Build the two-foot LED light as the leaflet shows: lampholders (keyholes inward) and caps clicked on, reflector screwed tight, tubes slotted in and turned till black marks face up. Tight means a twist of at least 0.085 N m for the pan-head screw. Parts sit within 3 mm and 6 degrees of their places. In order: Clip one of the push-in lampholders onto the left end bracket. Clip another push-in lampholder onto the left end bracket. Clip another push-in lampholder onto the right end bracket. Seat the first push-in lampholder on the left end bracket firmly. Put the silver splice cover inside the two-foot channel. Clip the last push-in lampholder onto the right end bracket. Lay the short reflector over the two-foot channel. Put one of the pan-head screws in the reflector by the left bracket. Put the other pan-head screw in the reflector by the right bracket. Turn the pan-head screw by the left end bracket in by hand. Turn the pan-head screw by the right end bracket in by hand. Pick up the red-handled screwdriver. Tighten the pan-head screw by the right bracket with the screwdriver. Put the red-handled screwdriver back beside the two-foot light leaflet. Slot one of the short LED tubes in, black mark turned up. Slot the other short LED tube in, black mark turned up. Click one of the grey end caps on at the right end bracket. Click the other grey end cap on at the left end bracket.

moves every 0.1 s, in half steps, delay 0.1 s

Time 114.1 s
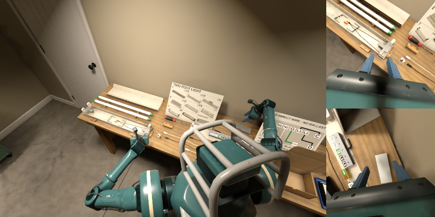C550 R662732425471594519556500583066e652690344 L463728382494566574600500509037e423707282

hold
hold
hold
hold
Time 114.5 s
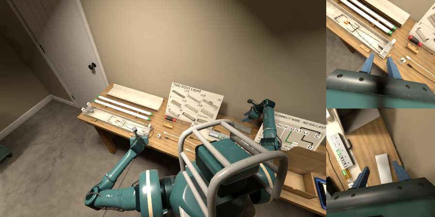C550 R661732425471594519556500583066e652690344 L462728382494566574600500508037e422707282

hold
R500516500
R502532500
R502546498
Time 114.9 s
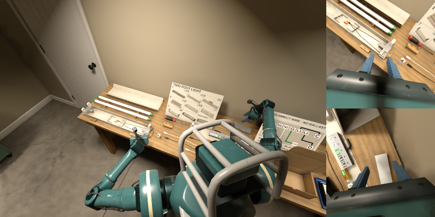C550 R661735425471594519556500583066e651691344 L462728382494566574600500508037e423707282

R502550498
R500544498
R500530500
R500516500500502498500
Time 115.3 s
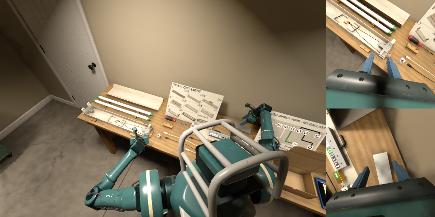C550 R661744425471594519556500583066e650693344 L462728382494566574600500508037e423707282

hold
hold
hold
R502518500
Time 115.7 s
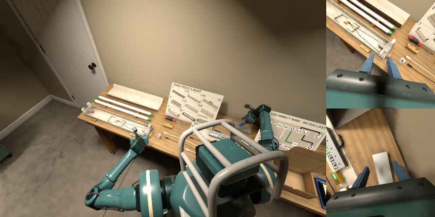C550 R661745425472594519557500582066e650694344 L462728382494566574600500508037e423707282

R502538500
R502552498500498502500
R502552498
R502542500
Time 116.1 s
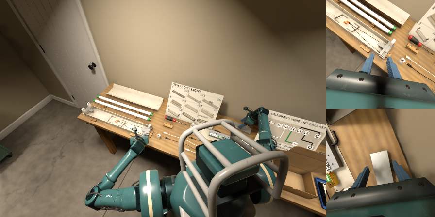C550 R662754425471594519556501583066e648695346 L462728382494566574600500508037e423707282

R500532500
R500516500
R500506500
hold
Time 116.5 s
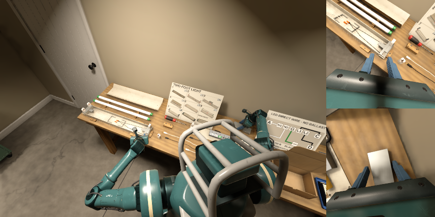C550 R662759425471594519556500583066e646695347 L462728382494566574600500508037e423707282

R500500500500500500460
R500500500500500500460
R500500500500500500460
R500500500500500500460
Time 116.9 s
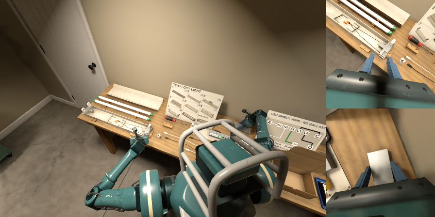C550 R662759425471594519556500583056e646695347 L462728382494566574600500508037e423707282

R500500500500500500490
R500500500500500500490
R500500500500500500490
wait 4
R500486500 L512506507500510500508
R500472500 L525514515500520500500
R500468500 L537520522500528500500
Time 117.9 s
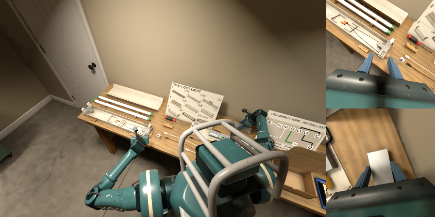C550 R662756425471594519556500583056e647695346 L465730384499567575600500501045e423707283

R500474500 L547524526500534500500
R500484500 L549526528500538500500
L551528528500540500500
L549526526502538498500
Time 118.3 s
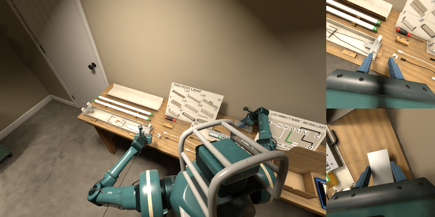C550 R662752425471594519556500583056e648694345 L475736390518567572597500475045e424708288

L549526526502538498500
L549526524500538500500
L549526524500538500500
L547526524500538500500
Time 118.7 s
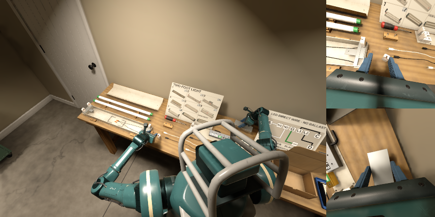C550 R662752425471594519556500583056e648694345 L485741395538567564586500449045e426709295

L541524522500536500500
L531518515500528500500
L524512511500518500500
hold
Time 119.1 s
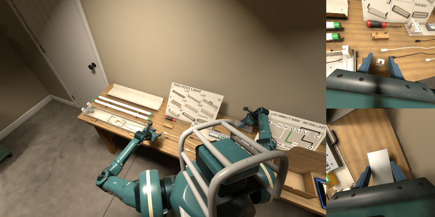C550 R662752425471594519556500583056e648694345 L493746399550567555574500433045e430709303

L504502500500502500500
hold
hold
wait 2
L502516500500502500500
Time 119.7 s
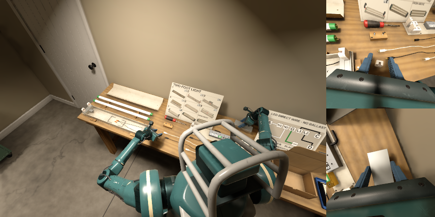C550 R662752425471594519556500583056e648694345 L493746399550567554573500432045e430709303

L502532498500504500500
L504540498500504500500
L504540498
L502534498500502500500
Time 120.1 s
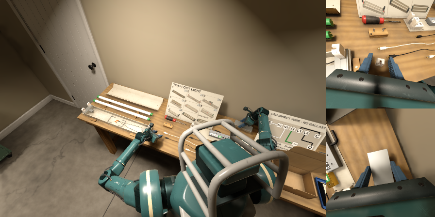C550 R662752425471594519556500583056e648694345 L494753399552567553572500430045e432712303

L500526498
L500512500
hold
hold
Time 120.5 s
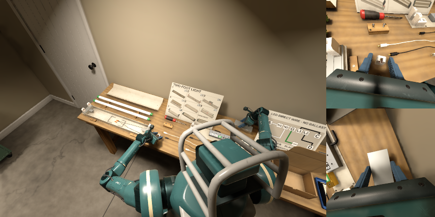C550 R662752425471594519556500583056e648694345 L494757398552567553571500430045e432713303

L500500500500500500460
L500500500500500500460
L500500500500500500460
hold
hold
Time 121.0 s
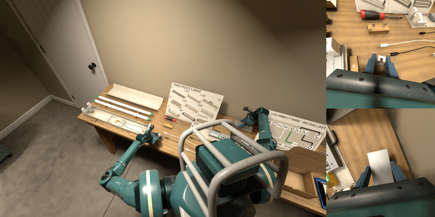C550 R662752425471594519556500583056e648694345 L494757398552567553571500430025e432713303

hold
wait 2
R500474500 L506476498500502500500
R500444500 L520452493500506500500
R500414498e516486493 L551446484500514500500
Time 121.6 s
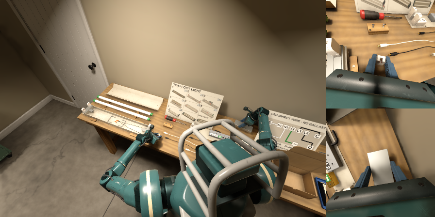C550 R662749425471594519556500583056e650693344 L495754398553567552570500429025e432711303

R500398498 L581454476500522500500
R500392496 L599460470500526500500
R501396488 L603462469500526500500
R505414466 L604462467500528500500
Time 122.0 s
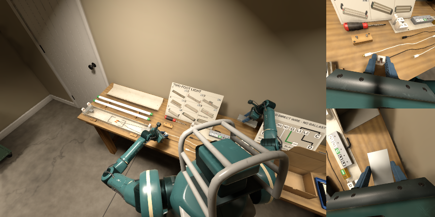C550 R662728424472594519556500583056e654688343 L512744393560567543559500419025e436712310

R508442450 L602462466500528500500
R508486456 L602462466500528500500
R503518474 L602462466500528498500
R500522490 L597466470500526498500
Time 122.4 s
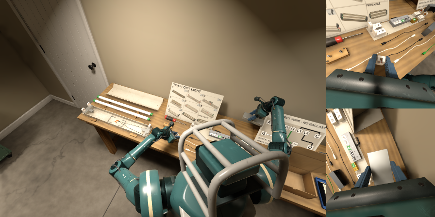C550 R663719415472594519556500583056e660689334 L534736386567567530541500409025e445713320

R500510498 L599464470500526500500
L595464468500526500500
L587466470500524500500
L569474477500518500500
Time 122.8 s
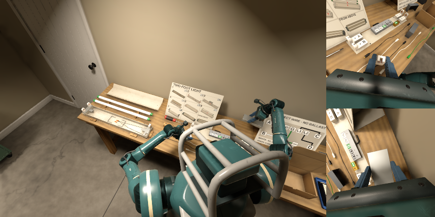C550 R663721415471594519556500583056e660689334 L555729379572567517523500403025e458711330

L547482484500512500500
L524490491
hold
hold
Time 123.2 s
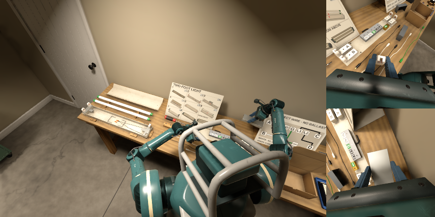C550 R663721415471594519556500583056e660689334 L564726377573567511515500401025e462711333

L498500500500502500500
hold
L500500502
hold
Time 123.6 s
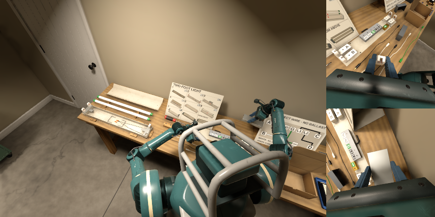C550 R663721415471594519556500583056e660689334 L564726377573567511515500401025e462710333

hold
B500501499
B501503498
B501506497
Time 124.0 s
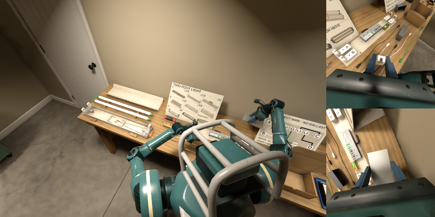C550 R663721414471594519556500583056e660689334 L564726377573567511514500401025e462710333

B502509496
B502511495
B503513494
B503515492
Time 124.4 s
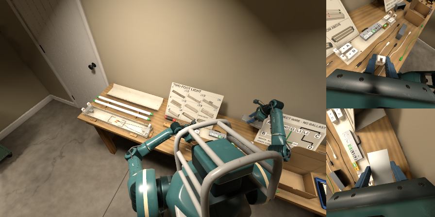C550 R661721413471594520557500582056e656689332 L560726377573567510513500401025e459710335

B504517491
B504519490
B504522489
B505524488
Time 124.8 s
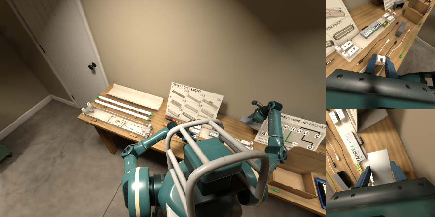C550 R657721410472594520560500580056e650689329 L555726377574567507510500401025e452710338

B506526487
B506527487
B506529485
B506531484
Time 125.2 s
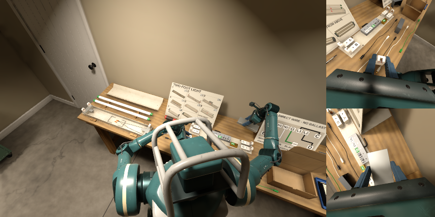C550 R650721406473594521563500578056e640689326 L548726377574567505506500400025e443710342

B507533483
B507534483
B508535483
B508537482
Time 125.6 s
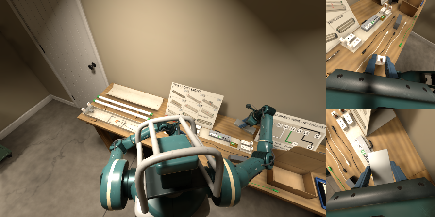C550 R642721402474594523567500575056e628689322 L538726378574567501501500400025e432710348

B508537481
B508538480
B509539480
B509539480
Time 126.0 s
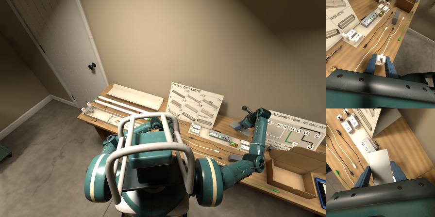C550 R633721397475594524571500571056e614689318 L528726379574567497495500400025e420710356

B509541480
B508541480
B509541479
B509541479
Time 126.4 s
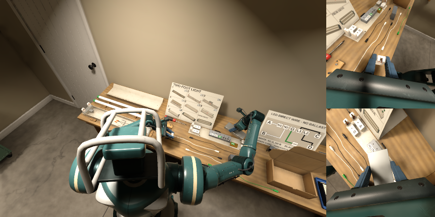C550 R622721393477594526575500566056e599689315 L516726381574567492489500401025e408710365

B509541479
B509541479
B509541479
B509540480
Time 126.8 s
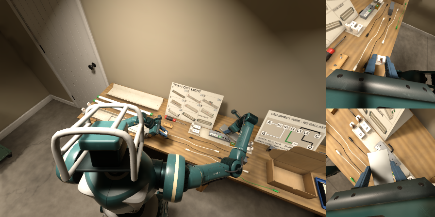C550 R612721389479594527579500561056e584689313 L505726384573567487483500401025e396710374

B509539480
B508538480
B508538481
B508537482
